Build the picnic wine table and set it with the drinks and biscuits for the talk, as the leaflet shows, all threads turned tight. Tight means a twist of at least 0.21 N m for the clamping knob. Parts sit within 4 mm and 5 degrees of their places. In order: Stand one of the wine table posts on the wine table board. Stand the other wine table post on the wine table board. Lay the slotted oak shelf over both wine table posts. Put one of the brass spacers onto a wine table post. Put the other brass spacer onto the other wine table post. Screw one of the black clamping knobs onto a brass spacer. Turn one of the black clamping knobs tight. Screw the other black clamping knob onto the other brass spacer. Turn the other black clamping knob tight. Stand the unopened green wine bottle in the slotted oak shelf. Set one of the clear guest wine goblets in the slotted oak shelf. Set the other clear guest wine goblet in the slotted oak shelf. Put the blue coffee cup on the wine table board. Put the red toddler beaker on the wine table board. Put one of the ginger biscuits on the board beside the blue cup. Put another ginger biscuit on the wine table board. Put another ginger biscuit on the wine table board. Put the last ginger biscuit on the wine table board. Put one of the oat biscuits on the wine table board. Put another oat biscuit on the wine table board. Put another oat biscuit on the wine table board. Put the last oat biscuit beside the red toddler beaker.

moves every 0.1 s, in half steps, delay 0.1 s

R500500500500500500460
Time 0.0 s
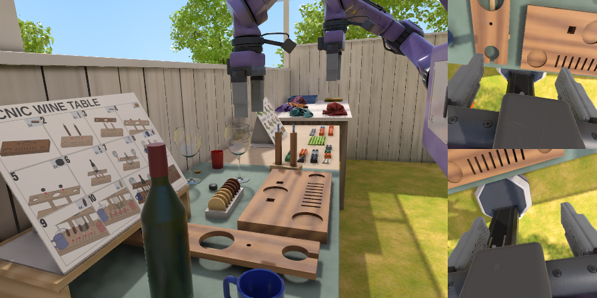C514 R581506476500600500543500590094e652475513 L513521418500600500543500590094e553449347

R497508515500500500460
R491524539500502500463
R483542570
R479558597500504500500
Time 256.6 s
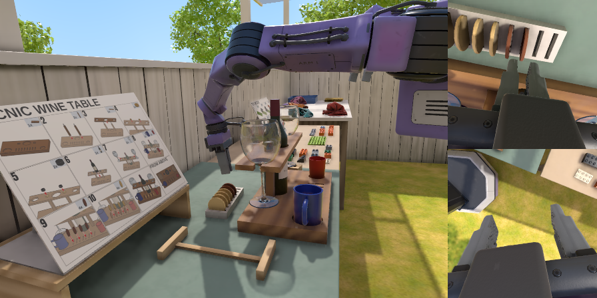C514 R624510531480598496483500598070e715472510 L498577477516599495530500595014e514490407

L503562501
L500550500
L500536500500500500500
L499522498
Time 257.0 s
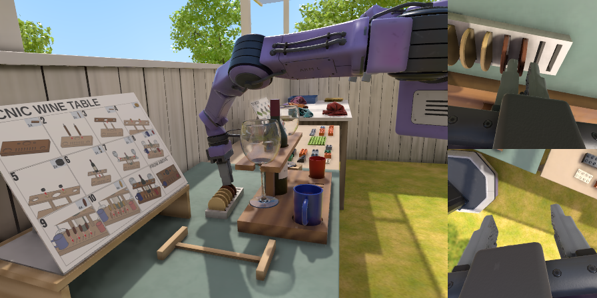C514 R624510531480598496483500598070e715472510 L499586477516598494531500595014e515495410

hold
hold
hold
hold
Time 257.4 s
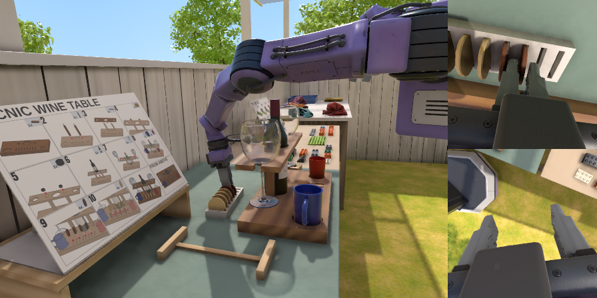C514 R624510531480598496483500598070e715472510 L499588477516598494531500595014e516496410

L500498500500500500497
hold
L500500500500500500497
hold
L500500500500500500497
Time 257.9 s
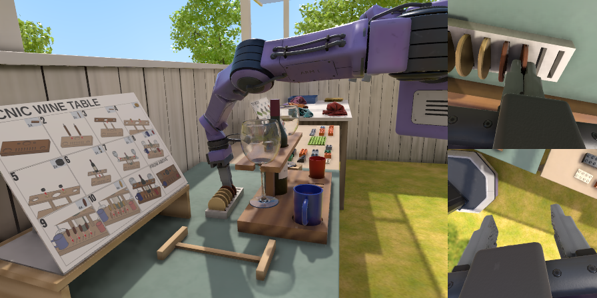C514 R624510531480598496483500598070e715472510 L499588477516598494531500595006e515496410

hold
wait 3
L500500500500500500507
L502488499
L502466499e492486489
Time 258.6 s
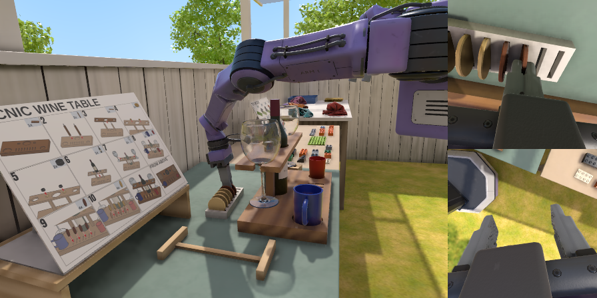C514 R624510531480598496483500598070e715472510 L499588477516598494531500595005e516496410

L502436499
L502410499
L506390494
L512376489500500500500
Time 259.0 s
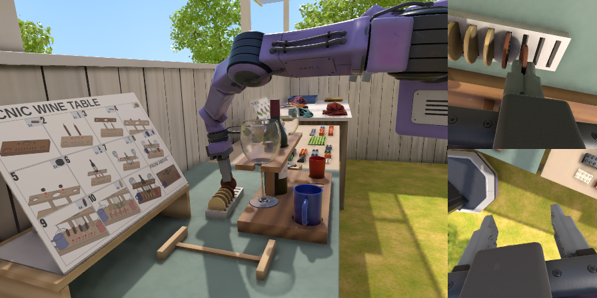C514 R624510531480598496483500598070e715472510 L499578477516599495531500595005e513488406

L522370481501500502500e488424452
L531370474500500504500e490426444
L543374466500500504500
L553380458500502504500
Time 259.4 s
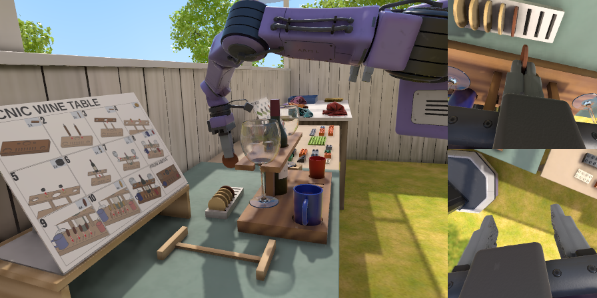C514 R624510531480598496483501598070e715472510 L503556474514599495531500595005e512475397

L565390452501502506500
L577402445499502507500e507436428
L589416441500502509500e511444431
L600430442500502509500e512452437
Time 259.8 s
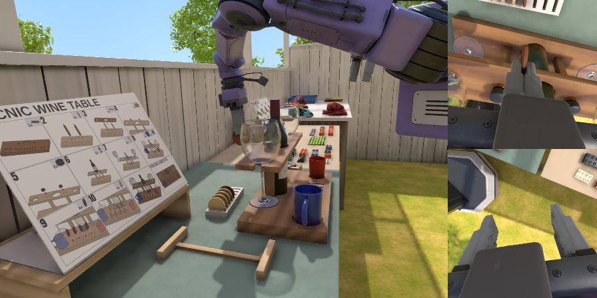C514 R624510531480598496483501598070e715472510 L513538466510599496532500595005e513463385

L612452447500502509500e515458451
L620478454500502509500e515464469
L627504462502502508500e515470490
L628526472503502510500e516472512
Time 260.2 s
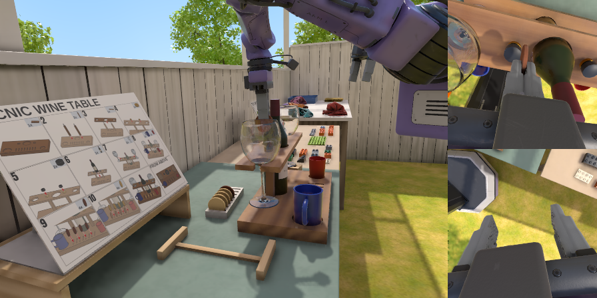C514 R624510531480598496483500598070e715472510 L532531458504600497533501595005e515457379

L624546486505502509500e517476541
L616564501506502511500e522480570
L601580519506504511500e526490595
L585594536507504512500e531502613
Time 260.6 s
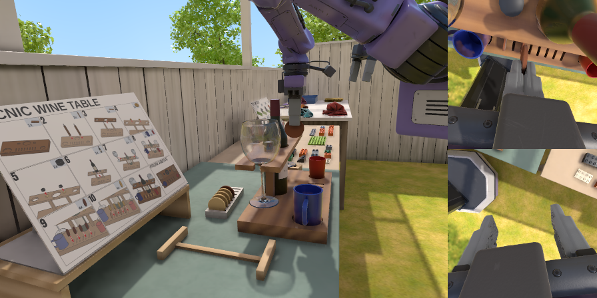C514 R624510531480598496483500598070e715471510 L550537456498600499533501594005e518454384

L567608544506504511500e532520619
L549620542507502510500e529536614
L535628531506502506500e522552601
L522632520e518562588
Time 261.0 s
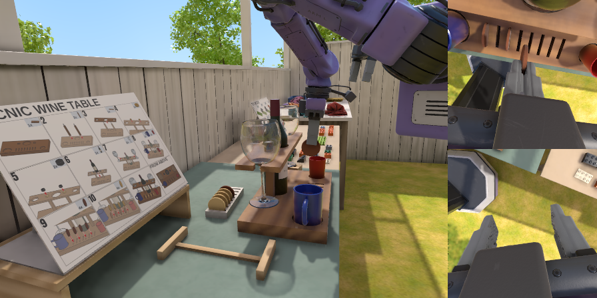C514 R624510531480598496483500598070e715472510 L562553462491600502535501594005e523455403

L514622513504502503500e514564572
L506602508e508560553
L504572503
L500540500
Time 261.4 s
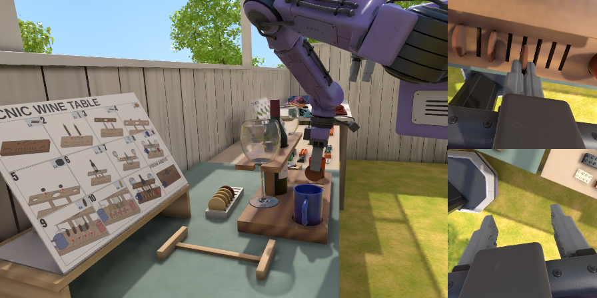C514 R624510531480598496483500598070e715472510 L565576465489599504536500593005e526467418

hold
L500504500
hold
hold
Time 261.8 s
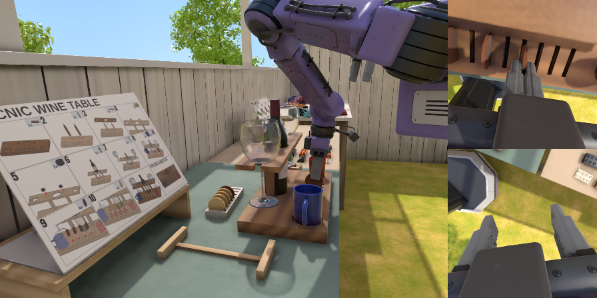C514 R624510531480598496483500598070e715472510 L565579465489599504536500593005e526469419

L500502500
L500506500
L498512501
L498514501
L498516501
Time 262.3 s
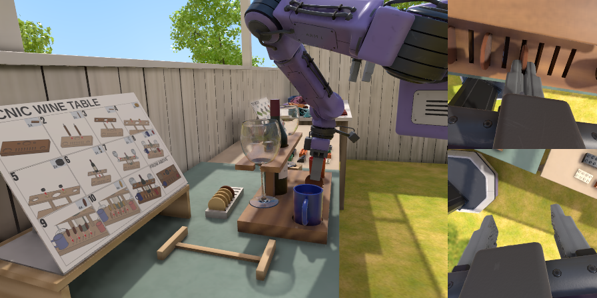C514 R624510531480598496483500598070e715472510 L565580465488599504536500593005e526470419

L500514500
L500514500
L500514500
L500514500
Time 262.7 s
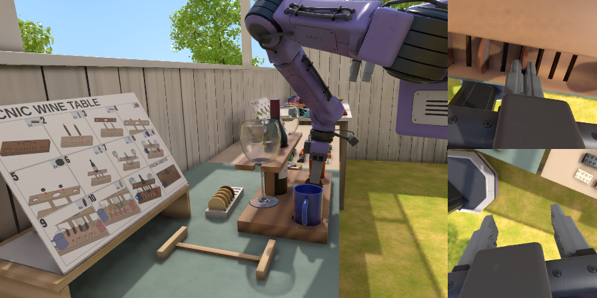C514 R624510531480598496483500598070e715472510 L565582465488599504536500593005e526471420

L500514500
L500514500
hold
L501506497
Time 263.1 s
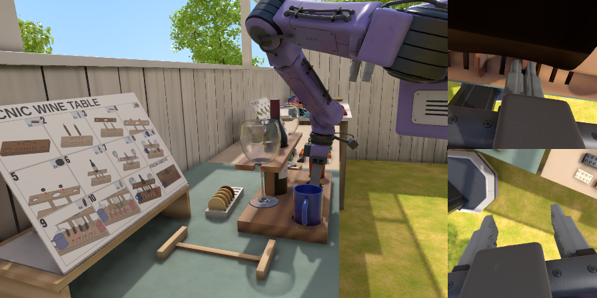C514 R624510531480598496483500598070e715472510 L565585465489599504536500593005e527472422

hold
hold
L500502500
hold
L500502500499500498510
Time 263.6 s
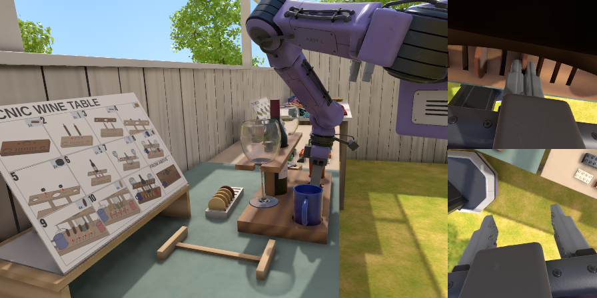C514 R624510531480598496483500598070e715472510 L565585465488599505536500593005e527472422

L500502500500500500509
hold
hold
L500490500
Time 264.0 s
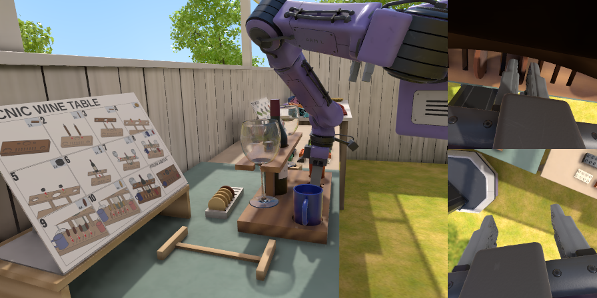C514 R624510531480598496483500598070e715472510 L565586465489599504536500593014e527473422

L500468500e495482487
L497438499e489464472
L493408495499500498500e486446453
L486386491e481434435
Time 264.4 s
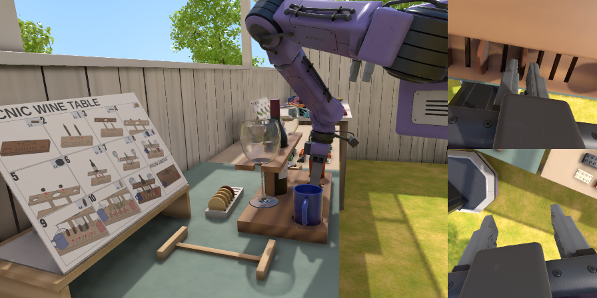C514 R624510531480598496483500598070e715472510 L565580465488599505536500593014e525468418

L474376482500500496500e477432415
L462376475500500496500e470440398
L447382465501500493500e465454380
L432392457500502491500e463472368
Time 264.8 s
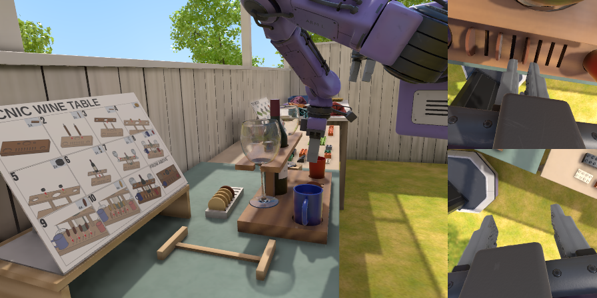C514 R624510531480598496483500598070e715472510 L561562463490599505536499593014e522459407

L420402452499502489500e463490359
L407416454498500488500e468508363
L394430464498500488500e474522380
L383448481495498487500e480530411
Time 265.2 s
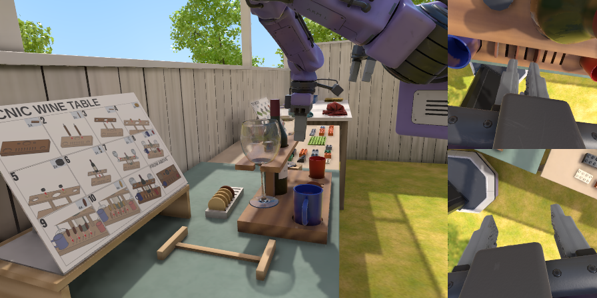C514 R624510531480598496483500598070e715472510 L547543454497600505536496593014e515457379

L376472505495498487500
L375500526492496486500
L379528540493496488500
L387550547492496489500e484538551
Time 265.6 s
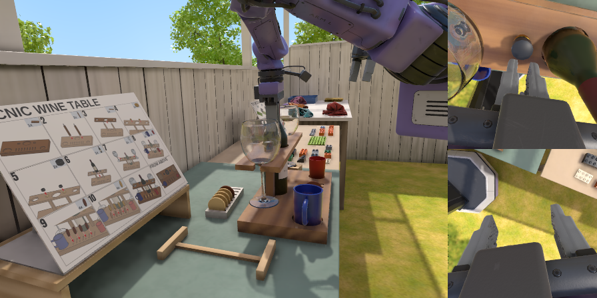C514 R624510531480598496483500598070e715472510 L527539455505600503535496594014e512462375

L398570550493496490500e486546567
L407586550493496490500e488554575
L416598547494496492500e492560579
L424606545494496494500e496570582
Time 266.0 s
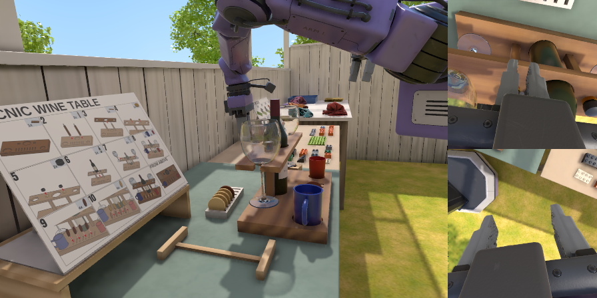C514 R624510531480598496483500598070e715472510 L510550463512599498533498595014e510471387

L434612542494496494500
L445610536495496496500
L460596526
L474574516499498498500
